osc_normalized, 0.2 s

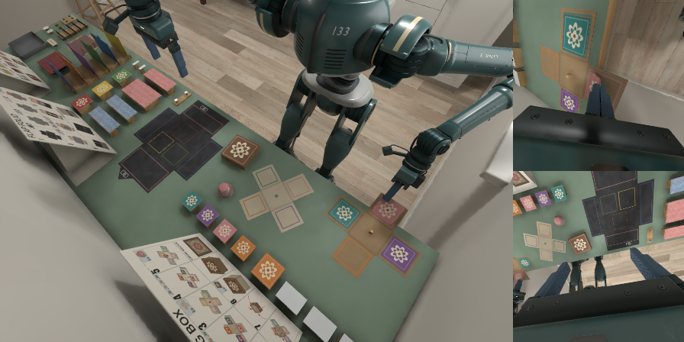R 499 -224 1219, 0 0 -100, 0 -100 0, 110. L 272 413 870, 53 -1 -85, -85 3 -53, 0. Base. Camera 753 365 1643, -32 -38 -87, -67 74 -8

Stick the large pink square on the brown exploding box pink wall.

[0.000, 0.000, 0.000, 0.000, 0.000, 0.000, -1.00, -0.026, 0.004, -0.075, -0.005, 0.112, -0.001, 1.00, 0.000, 0.000, 0.000]
